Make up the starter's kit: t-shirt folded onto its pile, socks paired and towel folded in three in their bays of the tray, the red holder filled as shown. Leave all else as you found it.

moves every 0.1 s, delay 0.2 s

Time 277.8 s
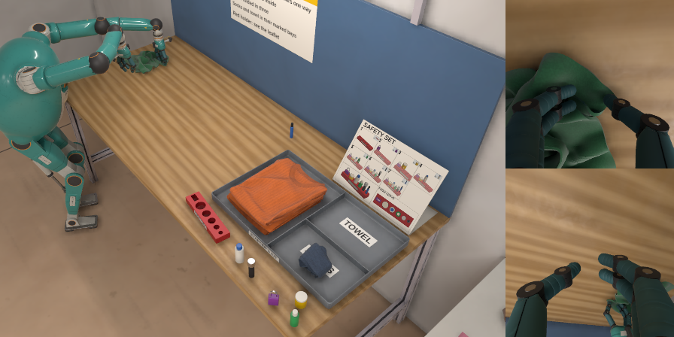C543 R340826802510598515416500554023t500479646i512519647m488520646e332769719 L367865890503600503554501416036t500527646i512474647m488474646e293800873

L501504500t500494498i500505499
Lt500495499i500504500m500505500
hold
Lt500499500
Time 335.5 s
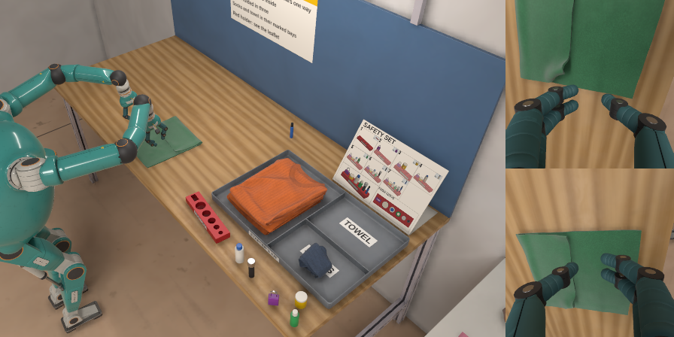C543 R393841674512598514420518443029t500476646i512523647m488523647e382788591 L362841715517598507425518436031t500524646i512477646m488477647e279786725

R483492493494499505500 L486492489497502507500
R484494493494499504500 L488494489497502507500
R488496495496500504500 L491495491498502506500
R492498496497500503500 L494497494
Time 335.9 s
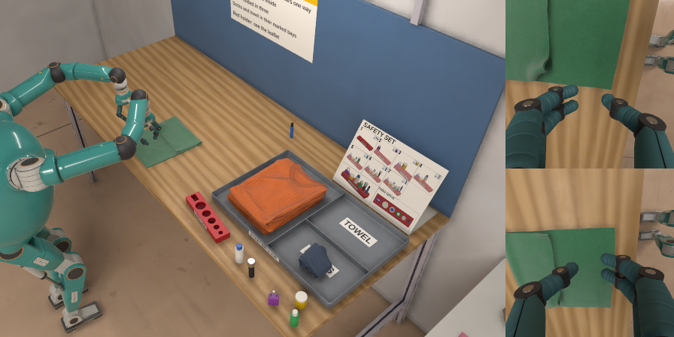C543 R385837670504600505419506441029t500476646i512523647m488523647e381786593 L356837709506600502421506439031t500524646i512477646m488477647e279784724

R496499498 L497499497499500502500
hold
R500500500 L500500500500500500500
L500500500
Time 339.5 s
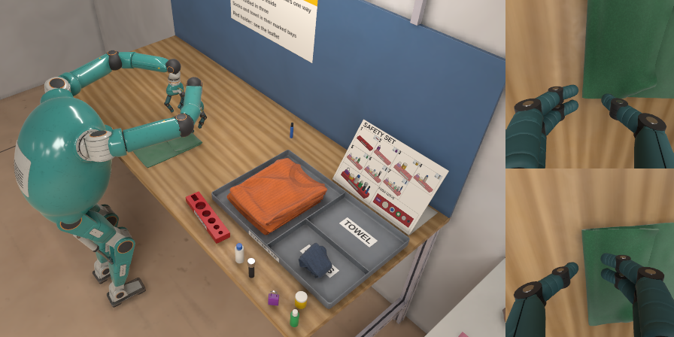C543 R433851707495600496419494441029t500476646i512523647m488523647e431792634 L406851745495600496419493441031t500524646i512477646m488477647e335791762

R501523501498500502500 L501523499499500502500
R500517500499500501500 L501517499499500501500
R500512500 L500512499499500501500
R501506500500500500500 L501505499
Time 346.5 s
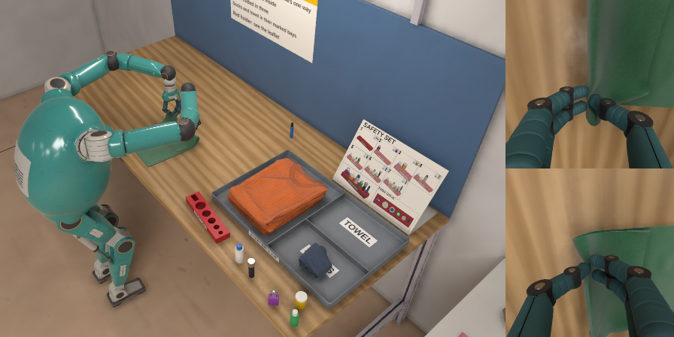C543 R428853704499600499420498441000t500492643i512508644m488510645e433794629 L401854740498600499419498441000t500507643i512490646m488490646e331793765

R499498500 L500498500
hold
hold
hold
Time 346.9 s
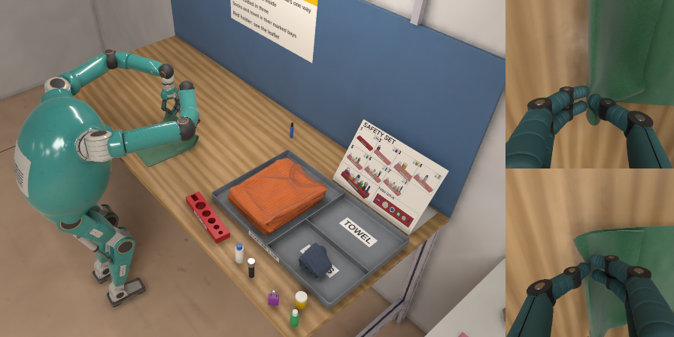C543 R428850703500600500420500441000t500492643i512508644m488510645e433793628 L401851740500600500419500441000t500507643i512490646m488490646e330791765

R499496499501500499500 L499496499500500499500
R498490498501500498500 L497490498501500498500
R497484497502500498500 L496484497501500497500
R496481497503500498500 L496480497501500497500
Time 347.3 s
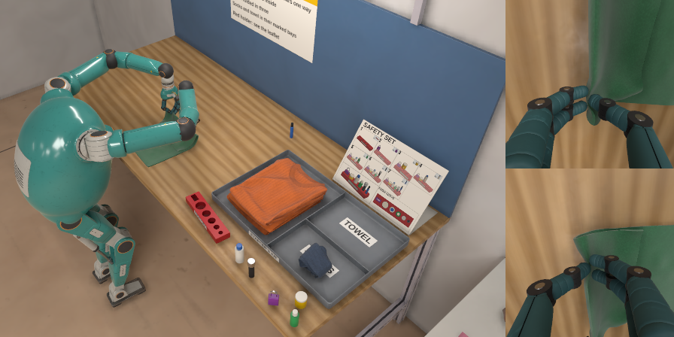C543 R427849703501600501420501441000t500492643i512508644m488510645e433792628 L401850739501600500419501441000t500507643i512490646m488490646e330791766

R495478497503500497500 L496478497502500497500
R496476497503500497500 L496477497502500496500
R497477497503500497500 L497476498502500496500
R498477498503500497500 L498476499502499496500
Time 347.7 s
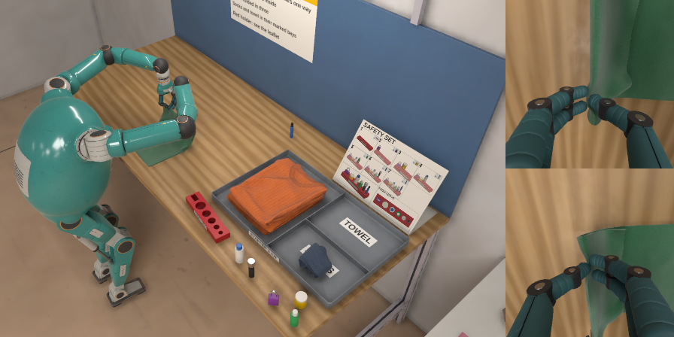C543 R426840702505600505420507441000t500492643i512507644m488510645e434788625 L399841738506600503419507441000t500507643i512490646m488490646e327787767

R498477499503500497500 L498477498502500496500
R498477499503500497500 L498477499502500496500
R499477499504500497500i500488495 L499477499502500496500e495485500
R500477499504500497500 L499477499502500496500
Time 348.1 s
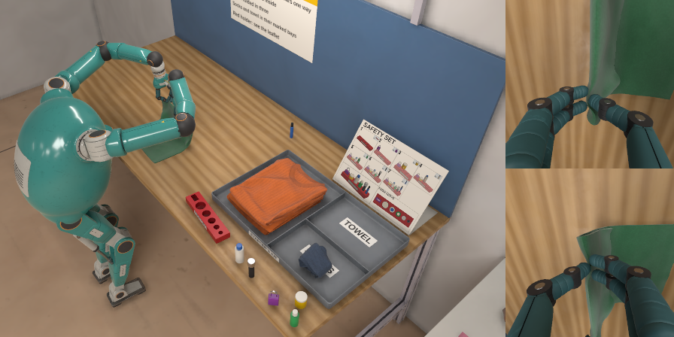C543 R425830701510599510420514441000t500492643i512507644m488510645e434783622 L398830737513599506420514441000t500507643i512490646m488490646e324781768

R500477500503500497500 L500477500502500496500
R500477500503500497500t500517491m500486494 L500477500502500496500
R501477501503500496500 L501477501502500496500
R502477502503500496500 L502477501502500496500
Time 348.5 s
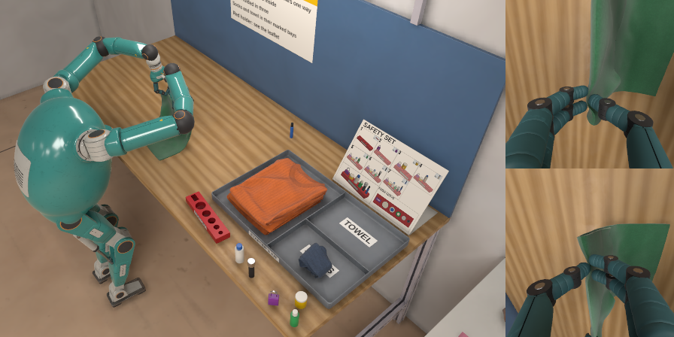C543 R424819701515598516421521442000t500492643i512507645m488510645e434777620 L398820737519598509421521442000t500507643i512490646m488490646e322775768

R504478503504500497500i500488495 L503477502502500496500
R505477503504500497500 L504477503502500496500
R506477503503500497500 L505477504502500495500
R506477504503501496500i500488494m500485494 L506477505503500495500
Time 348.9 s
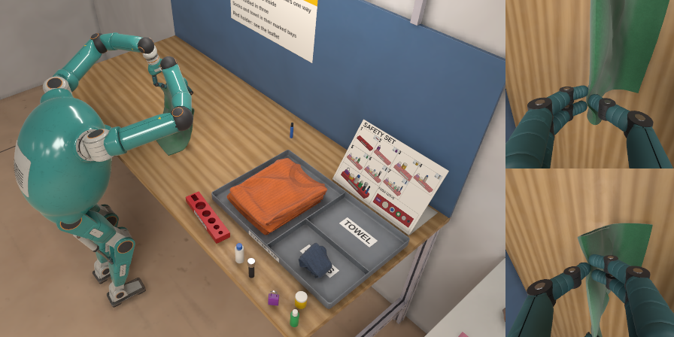C543 R426809702520596521422528444000t500492644i512507645m488510645e433773619 L399810738525596512423528443000t500507642i512490646m488489646e321771768

R506478505504500496500 L506477505503500496500
R507478505504500497500 L507477505502500496500
R508478505504500497500t500518490i500488494 L508478505502500495500
R507478506503500496500e496488500 L508478506502500495500
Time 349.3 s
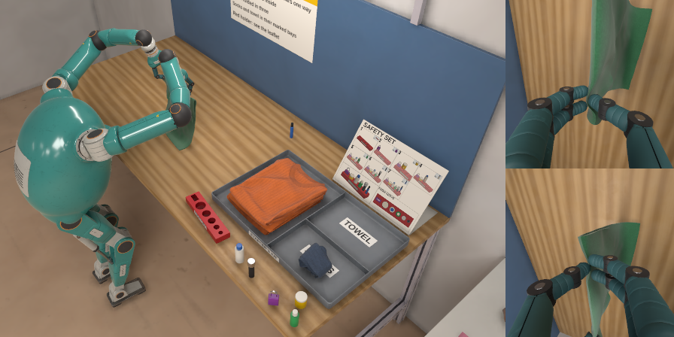C543 R428799704525593526424536445000t500492644i512506645m488509645e432768619 L402799740532594516425535444000t500507642i512490646m488489646e320767767

R507479506503500496500 L507479506502500495500
R507479506504500497500 L507479505503500495500
R508479506504500497500 L507479506503500496500
R509480506504500496500 L508479506502500496500
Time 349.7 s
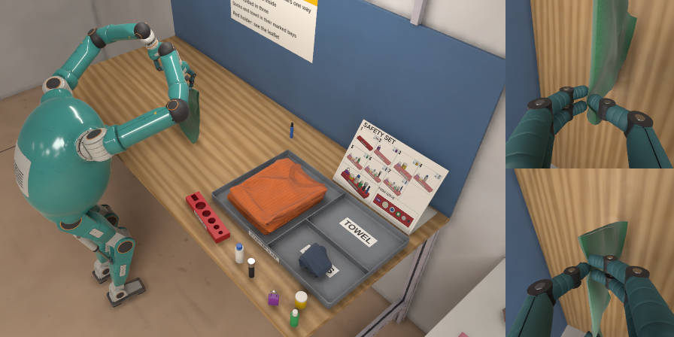C543 R432789706529590531426542448000t500492644i512506645m488509645e430764620 L405790743539590519428542445000t500507642i512490646m488489646e321764765

R509481506503500496500t500517491 L509480507502500496500
R510480507503500497500i500491496m500485493 L509480507502500495500
R511480508504500497500 L510480508503500495500
R511482508504500496500 L511481508503500496500
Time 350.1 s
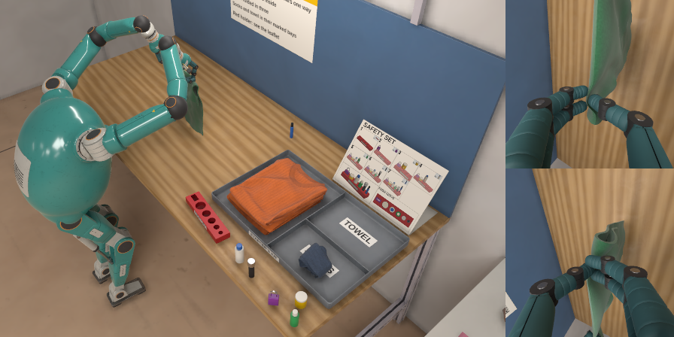C543 R436780709534587535428548450000t500497641i512502643m488508646e429761621 L409780746544587522431548446000t500507642i512490646m488489646e321760763

R510483508503500496500 L511483508502500496500
R510485507503500497500i500490496 L510484507502500496500
R508489505503500498500t500494504i500503503m500503503 L507488506501500497500
R505492503t500496504i500501503m500501503 L504492504501500498500
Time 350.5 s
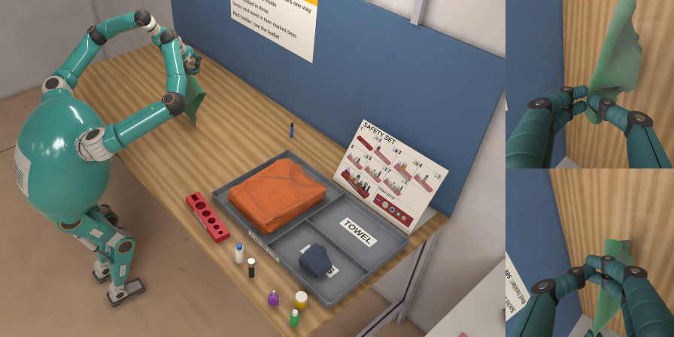C543 R441772713538583540431554452000t500499641i512503643m488503644e427758623 L414772749549583524434554448000t500507642i512490646m488489646e323758761

R502496502t500495503i500503502m500503502 L502496501
R500499501500500499500t500507497i500494498m500494497 L501499500
Rt500511495i500491496m500491496
Rt500504499i500496499m500496499 L500500500
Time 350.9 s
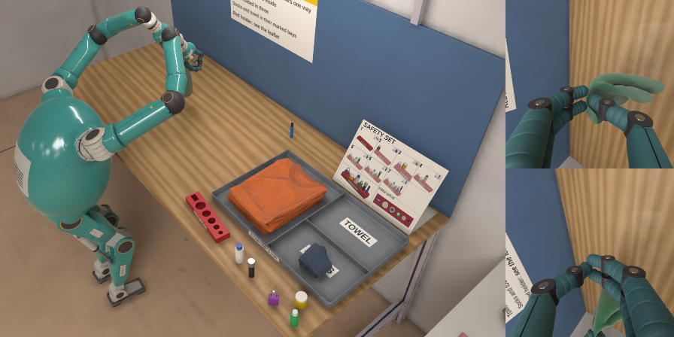C543 R442769714539582542432556453000t500495644i512505646m488505646e426757624 L416769750551582525435556449000t500507642i512490646m488489646e324756760

Rt500499500i500500501m500500501
Ri500499500
Rt500501500m500499500
R500500500m500498499
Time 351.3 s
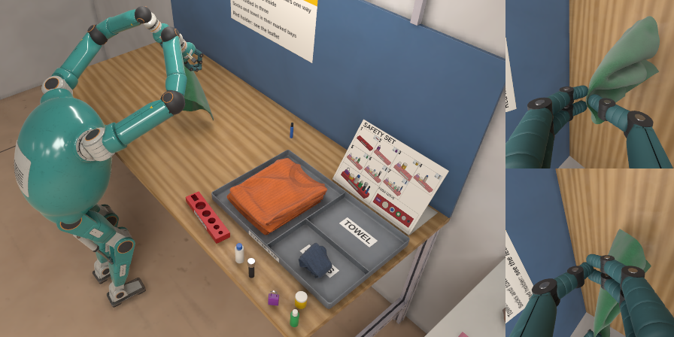C543 R442769714540582542432557453000t500495644i512504646m488504646e426757624 L416769750551582525435557449000t500507642i512490646m488489646e324756760

hold
hold
hold
hold
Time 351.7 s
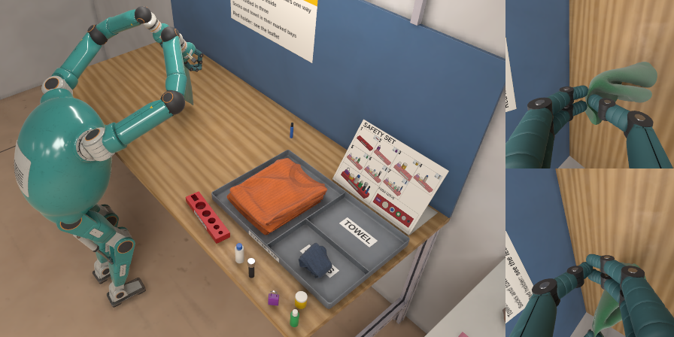C543 R442769714540582541432557453000t500495645i512504646m488504646e426757624 L416769751551582525435556449000t500507642i512490646m488489646e324756760

hold
hold
hold
hold
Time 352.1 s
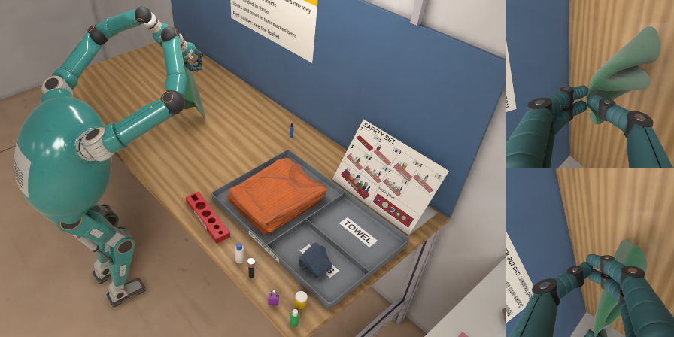C543 R442769714540582541432557453000t500495645i512504646m488504646e426757624 L416769751551582525435556449000t500507642i512490646m488489646e324756760

hold
hold
hold
hold
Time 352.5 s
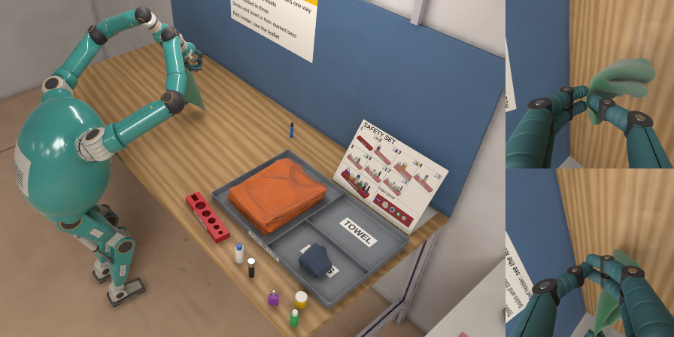C543 R442769714540582541432557453000t500495645i512504646m488504646e426757624 L416769751551582525435556449000t500507642i512490646m488489646e324756760

hold
hold
hold
hold
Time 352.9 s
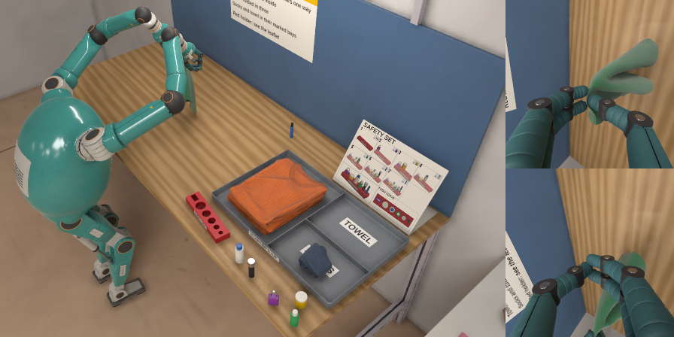C543 R442769714540582541432557453000t500495645i512504646m488504646e426757624 L416769751551582525435556449000t500507642i512490646m488489646e324756760

hold
hold
hold
hold
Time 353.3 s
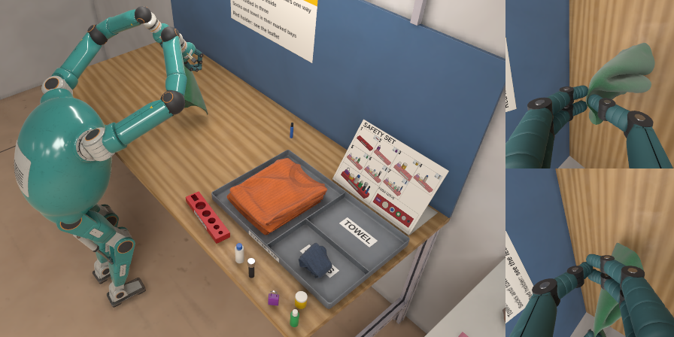C543 R442769714540582541432557453000t500495645i512504646m488504646e426757624 L416769751551582525435556449000t500507642i512490646m488489646e324756760

hold
hold
hold
hold
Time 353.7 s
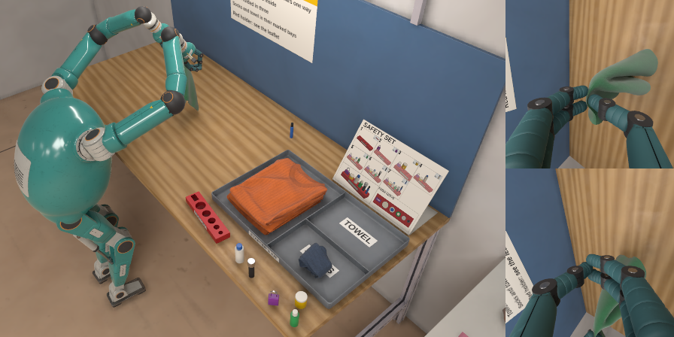C543 R442769714540582541432557453000t500495645i512504646m488504646e426757624 L416769751551582525435556449000t500507642i512490646m488489646e324756760

hold
hold
hold
hold
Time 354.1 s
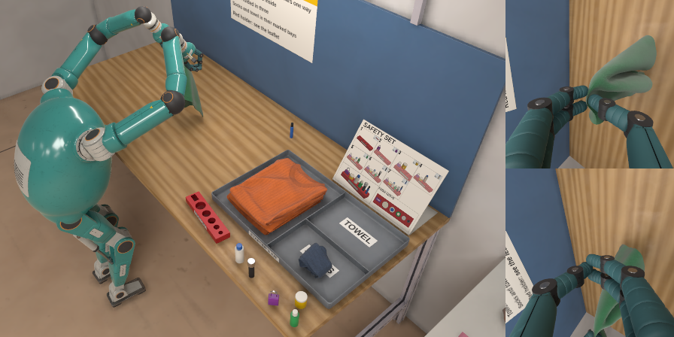C543 R442769714540582541432557453000t500495645i512504646m488504646e426757624 L416769751551582525435556449000t500507642i512490646m488489646e324756760

hold
hold
hold
hold
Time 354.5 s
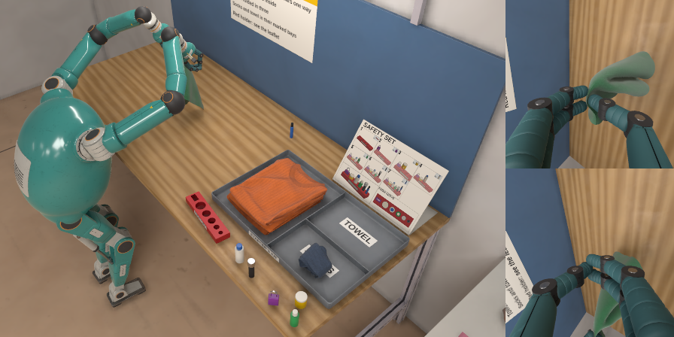C543 R442769714540582541432557453000t500495645i512504646m488504646e426757624 L416769751551582525435556449000t500507642i512490646m488489646e324756760

hold
hold
hold
hold
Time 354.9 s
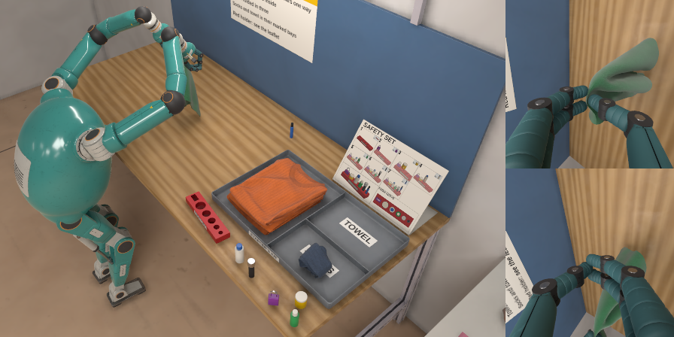C543 R442769714540582541432557453000t500495645i512504646m488504646e426757624 L416769751551582525435556449000t500507642i512490646m488489646e324756760

hold
hold
hold
hold
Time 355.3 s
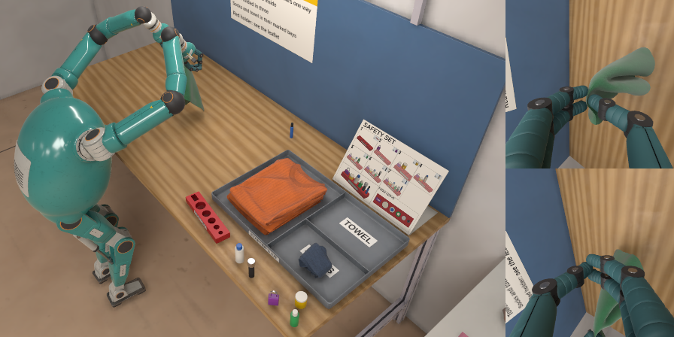C543 R442769714540582541432557453000t500495645i512504646m488504646e426757624 L416769751551582525435556449000t500507642i512490646m488489646e324756760

hold
hold
hold
hold
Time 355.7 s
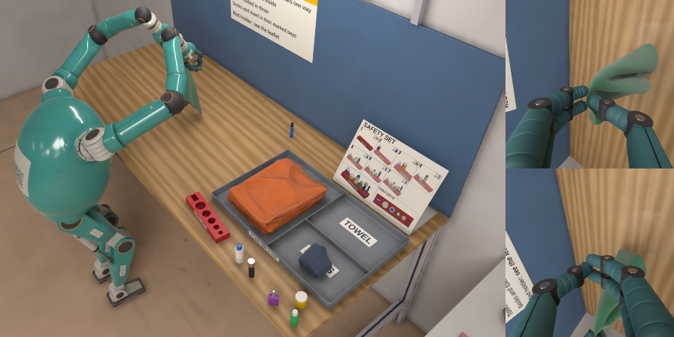C543 R442769714540582541432557453000t500495645i512504646m488504646e426757624 L416769751551582525435556449000t500507642i512490646m488489646e324756760

hold
hold
hold
hold
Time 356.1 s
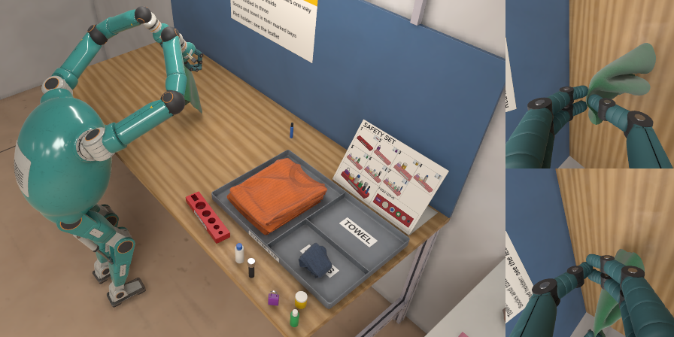C543 R442769714540582541432557453000t500495645i512504646m488504646e426757624 L416769751551582525435556449000t500507642i512490646m488489646e324756760

hold
hold
hold
hold
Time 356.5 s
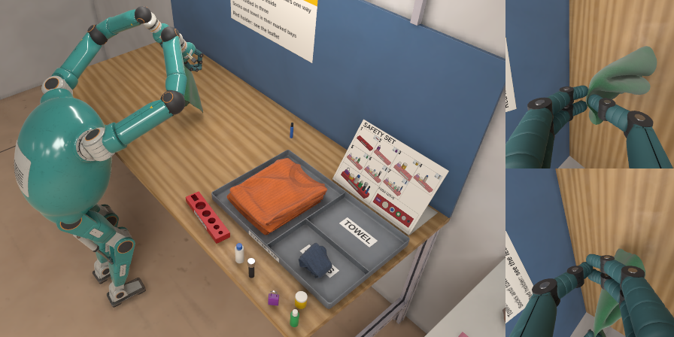C543 R442769714540582541432557453000t500495645i512504646m488504646e426757624 L416769751551582525435556449000t500507642i512490646m488489646e324756760

hold
hold
hold
hold
